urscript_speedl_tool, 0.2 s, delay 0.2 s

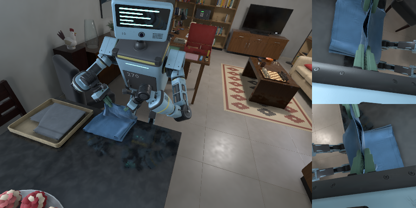R -225 649 815, 58 81 -10, -31 10 -94, 5. L -125 650 788, -52 81 25, 31 -10 95, 3. Base. Camera 1610, 6 60 80, 100 -10 0

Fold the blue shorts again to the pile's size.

speedl(in_tool([-0.025, 0.071, 0.045, 0.06, 0.00, 0.04]), a=5) # right
rq_move(255) # right
speedl(in_tool([-0.035, -0.070, 0.040, -0.04, 0.01, -0.02]), a=5) # left
rq_move(254) # left
set_base([0.000, 0.000, 0.00])
